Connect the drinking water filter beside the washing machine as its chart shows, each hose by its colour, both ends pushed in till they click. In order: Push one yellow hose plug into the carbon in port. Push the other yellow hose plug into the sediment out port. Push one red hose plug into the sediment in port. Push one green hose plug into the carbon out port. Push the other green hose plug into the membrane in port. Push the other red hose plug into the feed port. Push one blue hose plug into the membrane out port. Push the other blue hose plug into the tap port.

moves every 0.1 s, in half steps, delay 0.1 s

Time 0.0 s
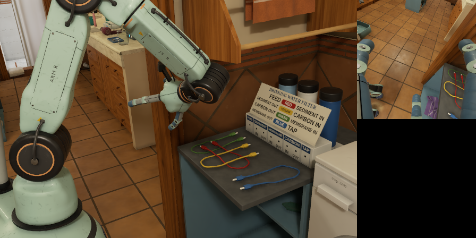C523 R480585496442545568582526552142t500418647i571541647m429541647e451500450

hold
R500504500
R498516499e500516500
R498532499e496534500
R499542497e497546501
R499548497e502546501
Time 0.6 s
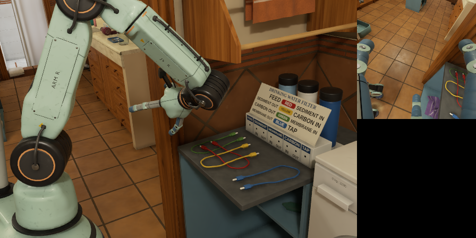C523 R479590496442545568581526552142t500418647i571541647m429541647e451504451

R502548501e504544501
R503542503e501542503
R499538502e499540502
R500536500e499538502
R500538500e499538502
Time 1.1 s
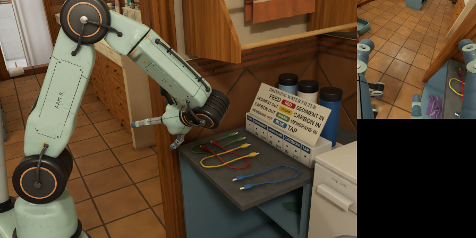C523 R479603496442544568581526552142t500418647i571541647m429541647e452516451

R500540500e501540503
R500538500e499538502
R502540501e501540503
R502538501e499540504
R500528500e492538503
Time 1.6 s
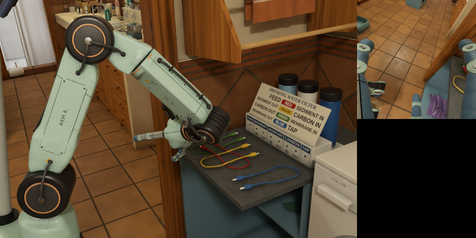C523 R480614496442545568581526552142t500418647i571541647m429541647e452526452

R498514499e491522501
hold
hold
hold
hold
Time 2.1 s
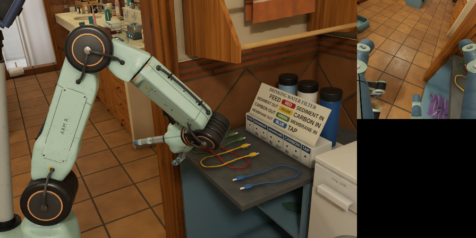C523 R479616496442544568582526552142t500418647i571541647m429541647e450531452

hold
B504498500
B515494500
B529489500
B542485499
B550482499
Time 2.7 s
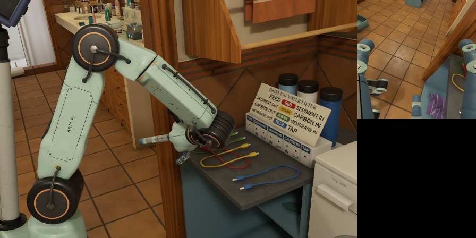C523 R485616498443545569582526552142t500418647i571541647m429541647e457531455

B554480499
B551480500
B545483500
B535487500
B522492499
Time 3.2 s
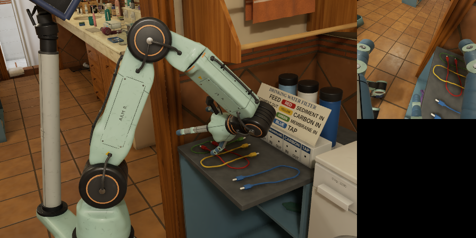C523 R513616510442544569582526552142t500418647i571541647m429541647e484531466

B508497500
hold
hold
hold
hold
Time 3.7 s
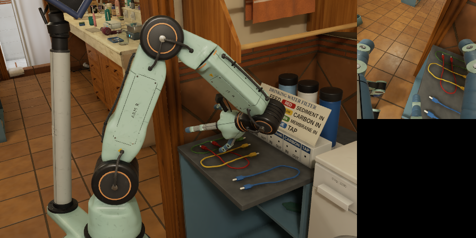C523 R518616512442545569582526552142t500418647i571541647m429541647e489531468

hold
hold
R511512517493500495500t500507500i494497500m506497500
R522528537484504487500t500512500i490494500m510494500
R532540556474512479500t500511500i490494500m510494500
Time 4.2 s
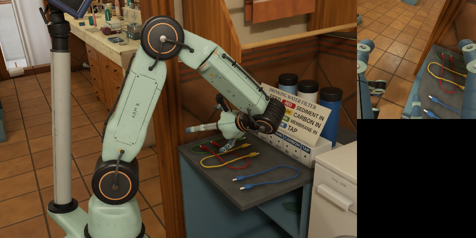C523 R519617514443547568582526551142t500420647i569540647m431540647e489532469

R538548568465520469500t500509499i491495499m509495499
R542554574460532465500t500506500i491495500m509495500
R542556574463540464500t500505500i490495500m510495500
R542556573470546462500t500505500i490494500m510494500
R541554570476550463500t500507500i490494500m510494500
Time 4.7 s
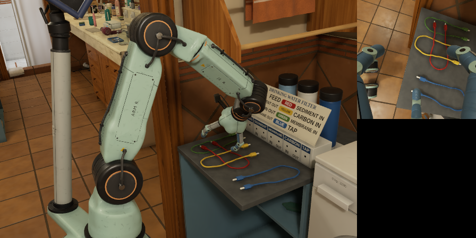C523 R530632531473578557596514525109t500435647i553531647m447531647e483530473

R538552567483552466500t500508500i490494500m510494500
R536552566490550466500t500508500i491495500m509494500
R538554567497550464500t500508500i496498500m504498500
R537556564501550464500t500509500i496498500m504498500
R536554561505544465500t500508500
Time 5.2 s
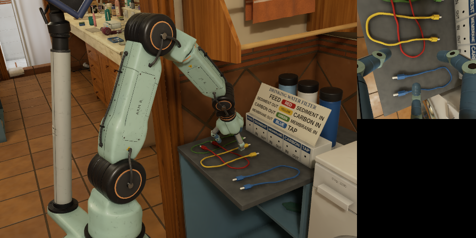C523 R543647550525585546596484479080t500447647i539523647m460523647e482532481

R533548563511538468500t500502500i493496499m507496499
R536546568516536465500t500502500i499499500m501499500
R538554567518534466500t500507499i493496499m507496499
R536554561518528471500t500504500i502501500m498501500
R528544550513518477500
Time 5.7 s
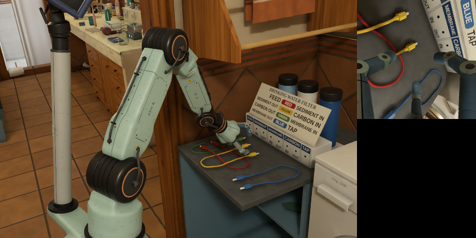C523 R555660567563567538574462444067t500455647i535520646m465520646e490546503

R520530531508508486500
R509514514
hold
hold
hold
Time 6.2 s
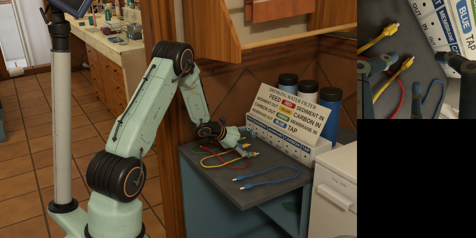C523 R560667575573557536564459435069t500457647i537521646m463521646e493556513

R500502500t500516500i488493501m512493501
Rt500517501i492495503m509495502
Rt500517501i483490496m510494502
Rt500513499i482489493m512493499
Rt500509499i482490492m513493498
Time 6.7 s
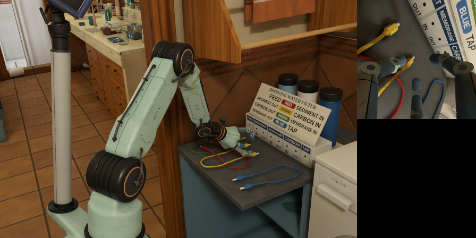C523 R560667575573557536564459435043t500474648i526515648m472516648e493557513

Ri486492494
Ri487493495m505497499
Ri488493495
Ri488493494
Ri490494495
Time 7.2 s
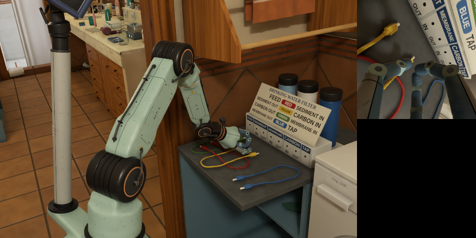C523 R560667575573557536564459435009t500483647i503502637m485509646e493557513

hold
Ri497498498
hold
R498502499499502502500
R494504500499506502500
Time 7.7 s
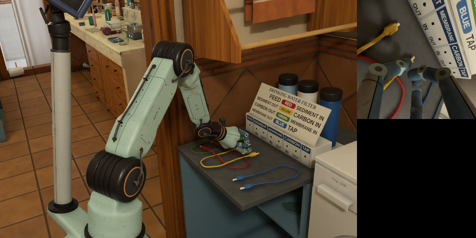C523 R560667575573557536564459435012t500483647i493496632m485509646e493557513

R491506501499510502500
R491506501499512504500
R494506500499510504500
R496506500499506502500
hold
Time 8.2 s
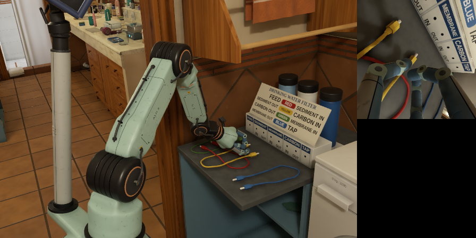C523 R558668575575560530560460431012t500483647i493496632m485509646e492557515

R500500500
hold
hold
R504508500
R508516501499502502500
R513524501
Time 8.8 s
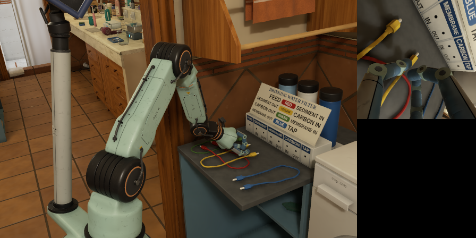C523 R558669575575560529559460430012t500483647i493496632m485509646e492558516

R514528501
R512524503
R506520500
R503512499
R500508500
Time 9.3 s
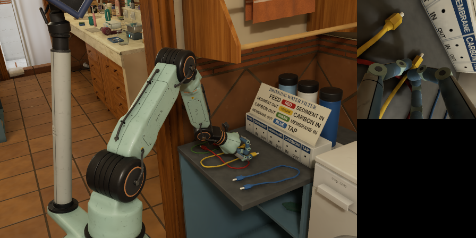C523 R561676575575561528559460430012t500483647i493496632m485509646e495563518

R500504500
R500502500502500501500
hold
hold
R502506501
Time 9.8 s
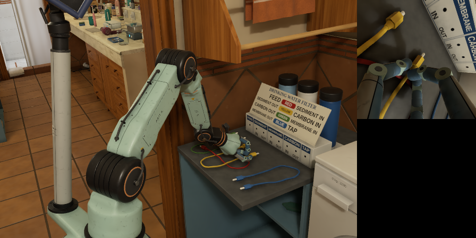C523 R561676575574561528559460429012t500483647i493496632m486509646e495564518

hold
R500506500
hold
hold
R502506501
R502508501
Rt500501499
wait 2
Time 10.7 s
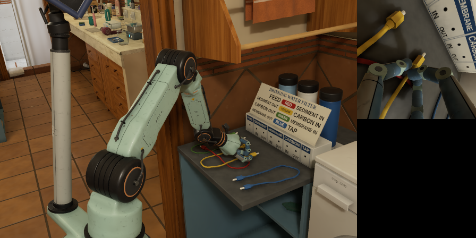C523 R561677575574561528559460429010t500484646i494496633m487510646e495564519

Rt500499501
Rt500506501m504495501
hold
Rt500508500
hold
Rt500505498m503493498
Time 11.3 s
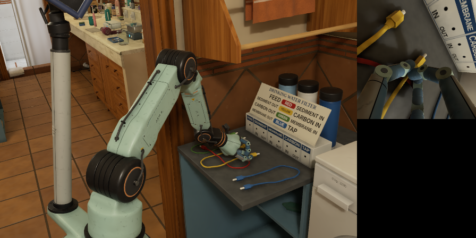C523 R561677575574561528559460429004t500489648i494497633m490509648e495564519

Rt500505498m504489497
Rt500505496m505486495
Rt500506496m505484494
Rt500506495m506482492
Rm506481491
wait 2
R501494503
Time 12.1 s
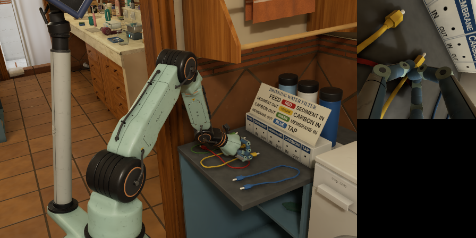C523 R561677575575560528559460429004t500488646i494495632m491505647e495564518

R504480500
R517468494500496500500
R531462486500492500500
R552468477500490500500
R569476471501488498500
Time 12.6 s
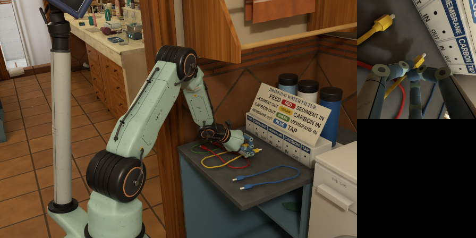C523 R565671574573561530561460432006t500487647i493495632m489502647e496560514

R579488473501488498500
R580496478500488500500t500506500m504505500
R563502493500492500500t500509500m506507500
R544504502t500512498m508508499
R524502505t500511497m507503498
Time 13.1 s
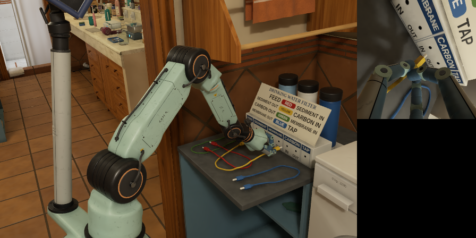C523 R584668568570560538567460438005t500490648i493496632m491508648e505560507

Rt500508496m505496497
Rt500500498m499493499
Rt500497499m496495501
Rt500497499m495497501
Rt500499500
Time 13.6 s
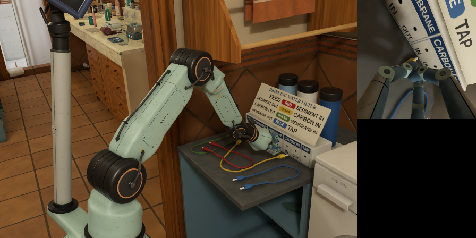C523 R587668569570560538567460438001t500492647i492497632m495507646e506562507

Rm498499500
R497500501500506500500
R495500502500512500500
R492500503501520498500
R490500505500526500500
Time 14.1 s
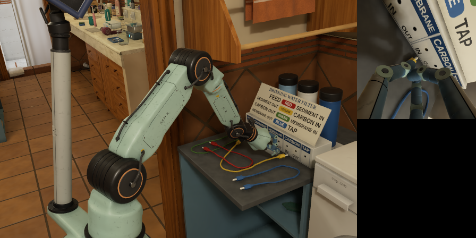C523 R587668569572560535565460435003t500490647i492496632m491505647e506562508

R490502505500524500500
R495502502500520500500
R497502501499512502500
hold
hold
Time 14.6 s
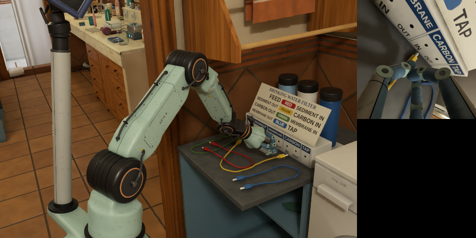C523 R585669569577560521551460424003t500490647i492496632m491505647e503564513

Rt500496499m496503500
Rt500493499m494504500
hold
Rt500496500
hold
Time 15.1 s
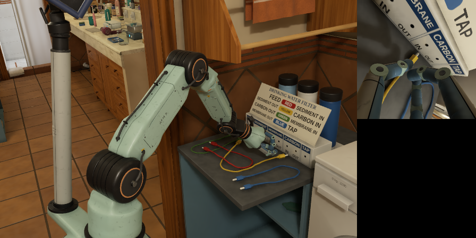C523 R585669569577560520551460424011t500484646i493496632m487508646e503564513

Rm499500500
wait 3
R504508500
R509518499500502500500
R513526499
R515528500
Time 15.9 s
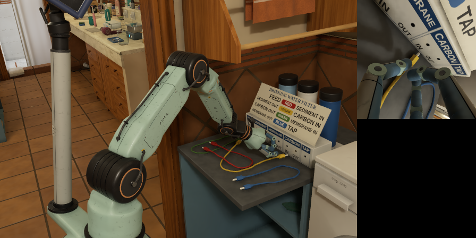C523 R586671569577561520551460424013t500483646i493496632m485508647e504566513

R513526501501500498500
R506520500
R503514499
hold
hold
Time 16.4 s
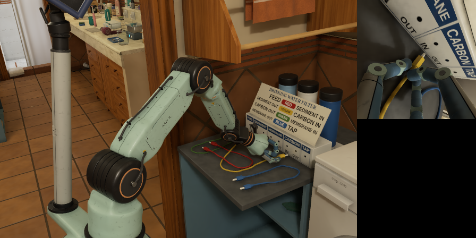C523 R589677569578560520550460424013t500483646i493496632m485508647e506571515

R500504500
R500506500
hold
Rt500500501
hold
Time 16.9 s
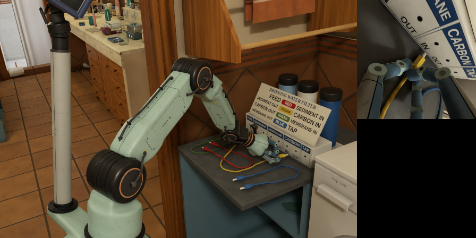C523 R589677569578560520550460423012t500483646i493496632m486509646e506571515

Rm498499501
Rt500508501m508494500
Rt500510502
Rt500510501
Rt500513499
Rt500513496
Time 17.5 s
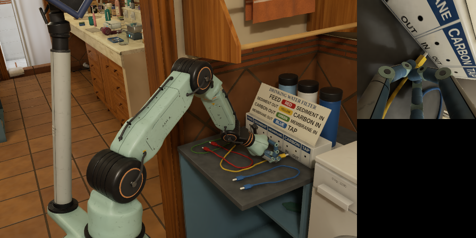C523 R588677569578560520550460423004t500491649i493497632m489508649e506571515

Rt500511493
Rt500498497
hold
hold
hold
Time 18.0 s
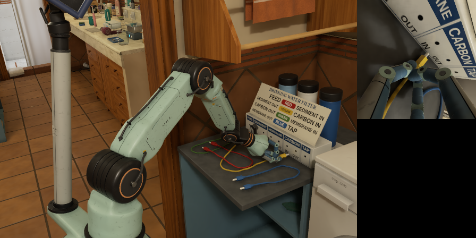C523 R589677569578560520550460423005t500491648i492496632m490509649e507571515

Rt500503498
Rt500504497
Rt500506496
R500500500t500507495
R496494499t500509495
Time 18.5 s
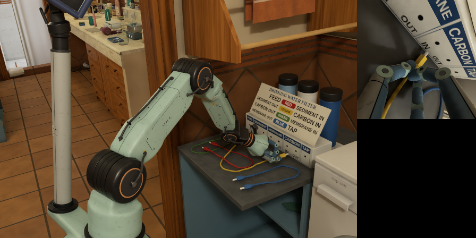C523 R589677569578560520550460423004t500491647i493496632m490508649e507571515

R491484494t500509495
R484472492499496502500
R481464493499490504500
R488462497496482509500
R496468500495474513500
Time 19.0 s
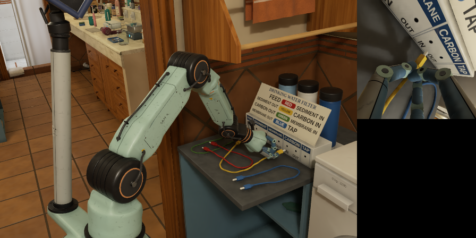C523 R585671568575562524555460427004t500492646i492497632m490508649e504565513

R505484504496478509500
R510500508498484506500
R508504507
R504500501501498503500
hold
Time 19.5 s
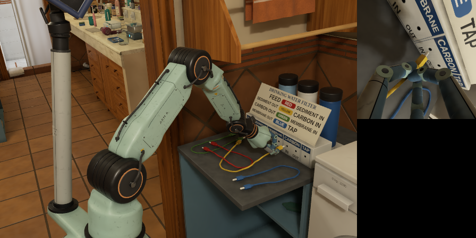C523 R586669569567567532568462437004t500492646i492497632m490508649e505561508

R500500500
hold
R504502501
R507502503
R509502504
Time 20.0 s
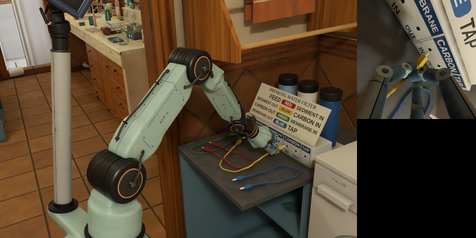C523 R587669569567567532568463437004t500492646i492497632m490508649e505561508

R509500504
R509500504
R509500506
R509500506
R509498506
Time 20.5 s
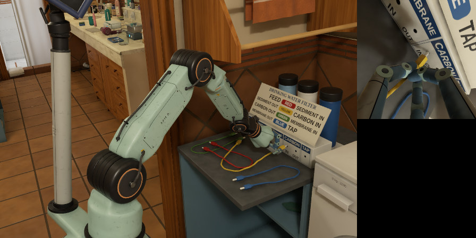C523 R589669570567567532568463437004t500492646i492497632m490508649e507563508

R507498505499502502500
R509498506
R510500506
R510500506
Rt500499501
